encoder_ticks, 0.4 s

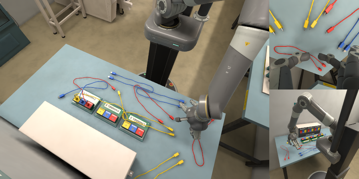R joints -59 48 -28 108 -122 -45 -17, 460 322 84, -8 7 -99, -89 -46 4, 23, tips 0 -24 158, 30 119 162, 0 22 160, -30 124 157. Torso joints 902. Base. Camera 778 136 839, -44 -20 -87, -43 90 1
1381,2600,1726,3272,659,1540,1859,23,0,-24,158,30,119,162,0,22,160,-30,124,157,902,0,0,2048

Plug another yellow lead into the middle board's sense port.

1465,2608,1700,3269,717,1549,1907,22,0,-24,158,30,124,157,0,22,160,-30,125,157,902,0,0,2048
